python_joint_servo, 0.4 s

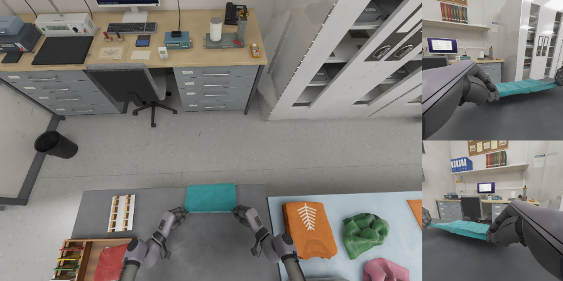R joints -37 10 94 119 -35 -84, 225 -116 856, 31 68 -66, 91 0 42, 0, tips 14 40 125, 21 48 125, 5 48 126, -12 43 55, -28 40 51. L joints -36 11 93 121 -35 -85, 225 122 855, 31 -68 -66, -91 0 -42, 0, tips 14 -40 125, 20 -47 124, 5 -50 127, -12 -43 56, -28 -41 51. Torso joints 641. Base. Camera 220 -2 1731, 41 -1 -91, -3 -100 0
right.servo_j([-0.639, 0.166, 1.645, 2.078, -0.607, -1.469])
right.gripper.move(0.000)
right.move_thumb(0.014, 0.040, 0.125)
right.move_index(0.021, 0.048, 0.125)
right.move_middle(0.005, 0.048, 0.126)
right.move_ring(-0.012, 0.043, 0.055)
right.move_little(-0.028, 0.040, 0.051)
left.servo_j([-0.635, 0.183, 1.630, 2.116, -0.611, -1.492])
left.gripper.move(0.000)
left.move_thumb(0.014, -0.040, 0.125)
left.move_index(0.020, -0.047, 0.124)
left.move_middle(0.005, -0.050, 0.127)
left.move_ring(-0.012, -0.043, 0.056)
left.move_little(-0.028, -0.041, 0.051)
torso.move(0.641)
base.move(0.000, 0.000, 0.000)

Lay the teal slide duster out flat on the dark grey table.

right.servo_j([-0.694, 0.178, 1.548, 2.346, -0.690, -1.811])
right.move_thumb(0.018, 0.064, 0.115)
right.move_index(0.020, 0.037, 0.120)
right.move_middle(0.005, 0.037, 0.119)
right.move_ring(-0.012, 0.043, 0.056)
right.move_little(-0.027, 0.040, 0.051)
left.servo_j([-0.690, 0.193, 1.535, 2.369, -0.696, -1.815])
left.move_thumb(0.018, -0.065, 0.115)
left.move_index(0.020, -0.037, 0.121)
left.move_middle(0.005, -0.037, 0.120)
left.move_ring(-0.012, -0.042, 0.056)
